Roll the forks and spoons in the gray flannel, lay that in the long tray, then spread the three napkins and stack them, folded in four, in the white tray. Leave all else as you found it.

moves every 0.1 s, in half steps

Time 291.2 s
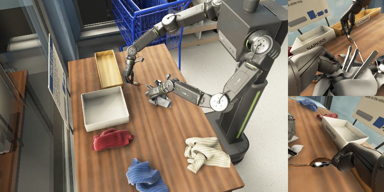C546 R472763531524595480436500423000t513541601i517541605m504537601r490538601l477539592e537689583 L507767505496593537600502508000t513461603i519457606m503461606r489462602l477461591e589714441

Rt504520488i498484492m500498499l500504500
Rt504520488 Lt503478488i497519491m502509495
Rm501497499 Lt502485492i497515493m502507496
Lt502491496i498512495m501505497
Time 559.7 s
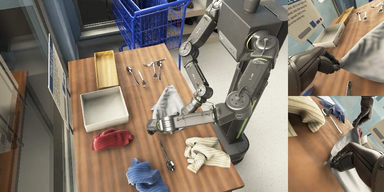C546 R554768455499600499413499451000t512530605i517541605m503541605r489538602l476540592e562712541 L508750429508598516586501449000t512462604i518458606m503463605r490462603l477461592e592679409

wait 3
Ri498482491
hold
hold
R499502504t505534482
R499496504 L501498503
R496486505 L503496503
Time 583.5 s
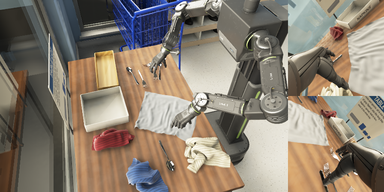C546 R518746541500600500417500444081t513489603i518586605m503589605r489590602l477586587e562691625 L541743431501600500597499526061t512511603i515411604m504462578r491468564l482469554e620669396

Lm499451528r498448539l495458537
Lm499466511r499450519l494447521
Lm500482500r501474502l496462503
Lm500492499r500487498l499481495
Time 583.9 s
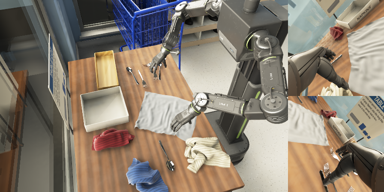C546 R518746541500600500417500444081t513489603i518586605m503589605r489590602l477586587e562691625 L541743431501600500597499525080t512511603i517411604m503414605r490415603l477419589e620669396

Ll499492496
R503500499t500508501i500498500m500495500r500496500l500496502 L502500501500502500500t500491501i500509501m500506500r500502499l500508503
R509502490t500514501i500492500m500490500r500491500l500492504 L504502501500506500500t500486501i500514501m500513500r500511500
R523504476500498500500t500515501i500491500m500487500r500489500l500489504 L506506502500510500500t500485501i500515501m500513500r500511500l500511503
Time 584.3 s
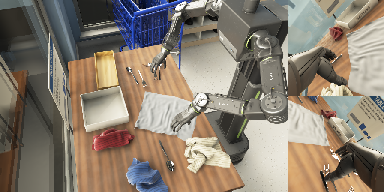C546 R518746540500600500417500444069t513499604i518580607m503582605r489583602l477580590e562692625 L541744431501600500597499524066t513500604i517422605m503421605r490419602l477426592e620669396

R540508456t500513500i500493499m500487500r500489500l500489502 L508510502499518502500t500487500i500513500m500512500r500511500l500505500
R554512438500496500500t500506500i500492499m500488500r500489500l500495501 L510514501499526502500t500494500i500506500m500505500r500511500l500502499
R565516424t500506500i500492500m500495500r500490500l500496500 L512518502499532502500t500494500i500504500m500505500r500504500
R571516418499496502500i500496500m500496500r500496500e489554437 L512520502502536501500t500498500i500501500m500501500r500505500
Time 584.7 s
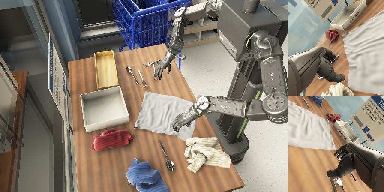C546 R527748530500600500418500442048t513509604i518570605m503570605r489570602l477571592e561698619 L542746431500600500600500509048t513491604i517431605m503429605r490429602l478431592e622669395

R574518417m500499500r500497500 L512520502502538501500t501489499i500505500m500503500l499499499
R574516417499496502500t500510499i500497500m500497500 L512518502501538503500t500499500i500501500m500503500
R574516417t500499500i500500499m500500501 L511520504499536502500
R572516416498496499500t500499500i500498500m500499500 L513520504499536502500
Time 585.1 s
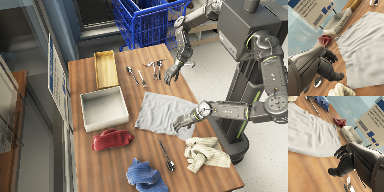C546 R539751516499600500419499441042t513514604i518568605m503568606r489569602l477569592e560708608 L544750431499600500599501487043t513488604i517433605m503432605r490432602l477430591e624668395

R574518417500496500500 L513520504500536500500
R572518416500496500500e507546414 L511520504500536500500
R572516416498496499500t500499500e469508410 L512520502500536500500
R572514416497494501500e403442390 L511520504500534500500
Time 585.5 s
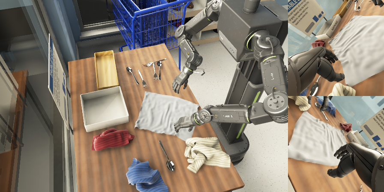C546 R551754501500600500421499439043t513511604i518567605m503568605r489569602l477569592e560715593 L546753432499600500594501467044t513489604i517433605m503432605r490432602l477430591e623668395

R569514419e367388361 L511518504501534503500
R564518426e380374340 L509518503501534503500e474484502
R560520433502498501500e425396345 L510520501499534502500e472486503
R555522440e468434365 L509522503500530500500e475496505
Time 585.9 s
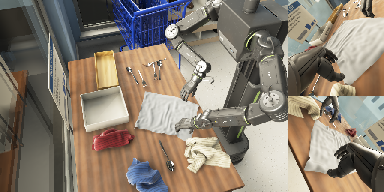C546 R560757489498600499422498437044t512511604i518567605m503568605r489569602l477569592e542699569 L547757432498600501587502451044t513489604i517433605m503432605r490432602l477430591e619665395

R543524453501496498500e496470408 L509526503499522502500
R529528470e509498446 L507528504500514500500
R516532484e513512475 L503532505
R506534494500500500500e513518487 L501534504498504499500e494534506
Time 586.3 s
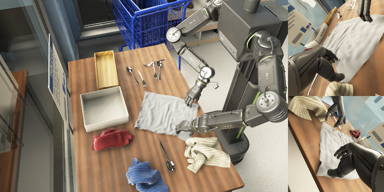C546 R566762482499600499423499436044t512511604i518567605m503568605r489569602l477569592e542696557 L548762432498600501582502442044t513489604i517433605m503432605r490432602l477430591e616667396

R503534497e513516494 L501534504e498536506
R503534499 L503532503
R503528499 L504526501
R502520501 L503518503
